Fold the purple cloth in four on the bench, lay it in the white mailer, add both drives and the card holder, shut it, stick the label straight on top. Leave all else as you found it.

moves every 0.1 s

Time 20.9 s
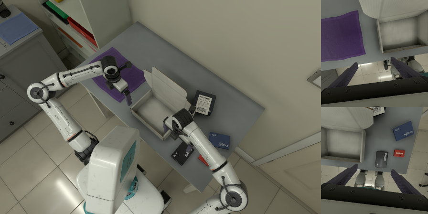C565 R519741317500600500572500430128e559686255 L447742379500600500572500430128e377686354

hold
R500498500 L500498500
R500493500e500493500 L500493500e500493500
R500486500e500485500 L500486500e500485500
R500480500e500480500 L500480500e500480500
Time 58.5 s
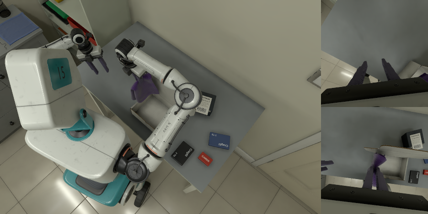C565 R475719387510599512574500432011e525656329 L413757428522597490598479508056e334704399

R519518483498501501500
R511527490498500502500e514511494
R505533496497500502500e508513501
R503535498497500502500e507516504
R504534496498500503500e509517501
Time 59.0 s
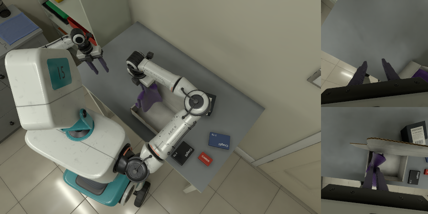C565 R481735382507599507573500432011e532663327 L413757428521597490598479508056e334704399

R510534490498500502500
R516534485498500502500
R521534482
R524533479499500501500
R524532477498500502500
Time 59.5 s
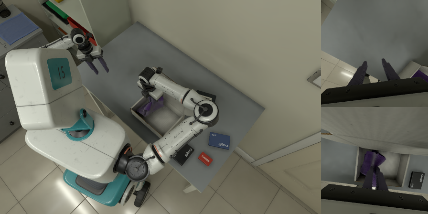C565 R490753373504600505573500432011e542673320 L413757428521597490598479508056e334704399

R524532478498500502500
R524532478498500501500
R524532478498500501500e515514476
R522531479e512513478
R521529481499500501500e511514478
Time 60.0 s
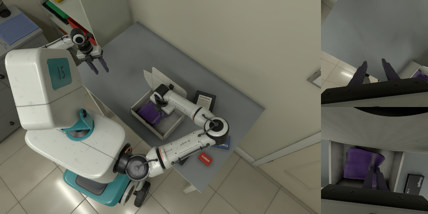C565 R502770362501600501573500432011e551682307 L413757428522597490598479508056e334704399

R517523485499500501500
R512517489
R509514492
R507512494499500500521
R504507496
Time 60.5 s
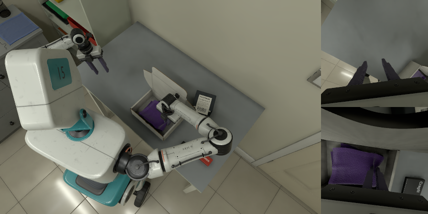C565 R510781355500600500573500432011e554687300 L413757428521597490598479508056e334704399

hold
hold
hold
hold
hold
hold
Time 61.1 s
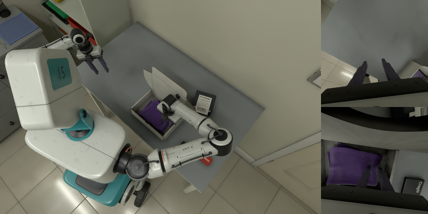C565 R510782354500600500573500432032e554687300 L413757428521597490598479508056e334704399

R500489501
R499477501
R499467500
R501462499500501500531
R506463493500503500500e501484484
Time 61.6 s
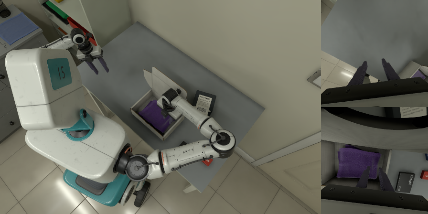C565 R511766354500600500573500431032e554683296 L413757428521597490598479508056e334704399

R513467484499505500540
R522474474498508500540
R529481467497512500540
R533485465496514500540
R536487465496514499532
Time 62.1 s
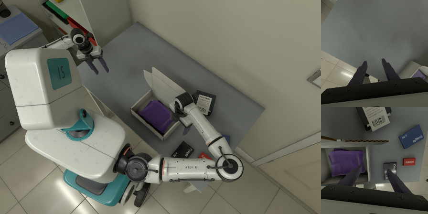C565 R523755340499600497560498420095e556682275 L413757428521597490598479508056e334704399

R538489467496515499500
R540490471497516499500
R543494480497517499500
R544498489497518498500
R544505497497518498500
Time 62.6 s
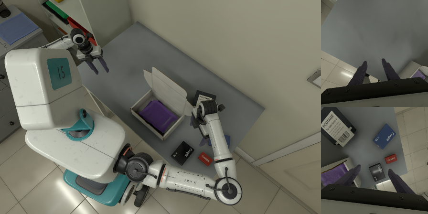C565 R547750327498600492529493405106e554689258 L413757428521597490598479508056e334704399

R544511503499518498500
R543517506501517498500
R541522506502517498500
R540527504503517498500e500501502
R539530502504517497500e500501501
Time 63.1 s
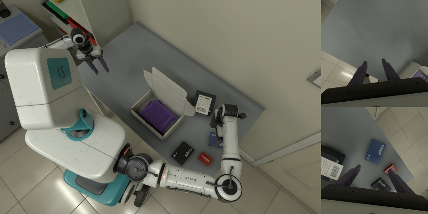C565 R570762329498600495496495400106e555690259 L413757428521597490598479508056e334704399

R535532500504516497500
R530532499504514498500
R521528499503509498500
R513522500502505499500
R506512500
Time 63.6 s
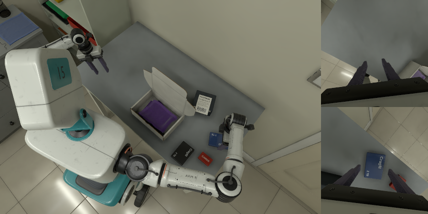C565 R582777328499600500477500403106e555691261 L413757428521597490598479508056e334704399

R501504500
hold
hold
R500509500
R500517500
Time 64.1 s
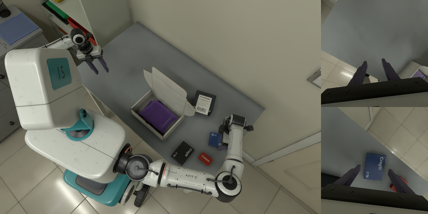C565 R582780328500600500477500403106e555692261 L413757428521597490598479508056e334704399

R501520500500501500500
R501519499
R500512499
hold
hold
R500500500500500500465
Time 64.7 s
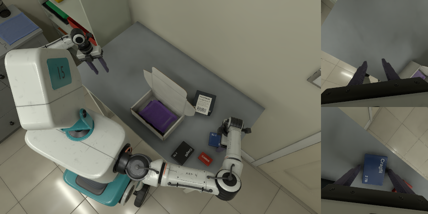C565 R583786328500600500476500403106e556693263 L413757428521597490598479508056e334704399

hold
hold
hold
hold
hold
R500499500
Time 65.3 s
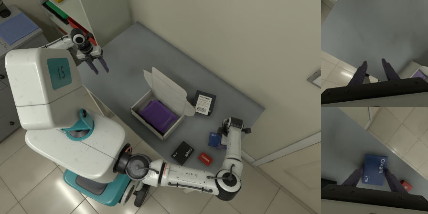C565 R583786328500600500476500403079e556693263 L413757428521597490598479508056e334704399

R500490500
R499478501
R497471502500498500500
R493469503500496500500
R484472508500490500500
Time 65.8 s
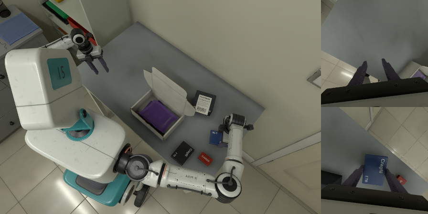C565 R581775328500600500479500402079e555692260 L413757428521597490598479508056e334704399

R475476512500485500500
R470479514499483500500
R469481514499483500500e501493507
R469481514500483500500e501491507
R470481512500483500500e501492507
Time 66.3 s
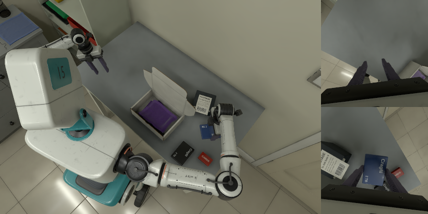C565 R565763336501600500510500401079e555689262 L413757428521597490598479508056e334704399

R474483510500486501500e501494507
R481487508500490501500e501496507
R490493505500494500500e500496502
Re500497501
R500499500
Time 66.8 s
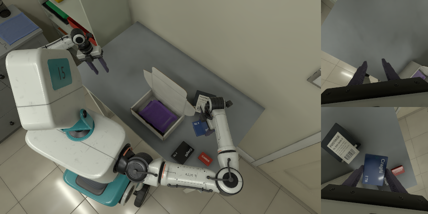C565 R557757339501600500527500404079e556686264 L413757428521597490598479508056e334704399

hold
R500500500
hold
hold
R500499501
hold
